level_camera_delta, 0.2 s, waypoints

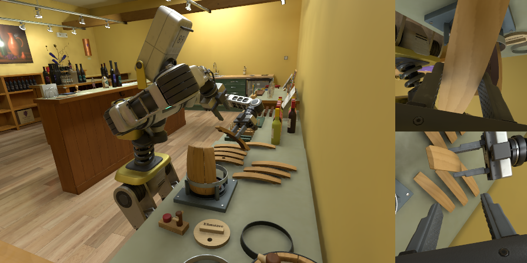R 102 219 920, 46 78 43, 57 -63 53, 50. L 159 358 1010, -64 57 -52, 49 -21 -84, 44. Base. Camera 554, -2 31 95, 100 5 0

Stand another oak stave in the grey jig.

R501500499500499500500 L508475470494481547490 B500500500
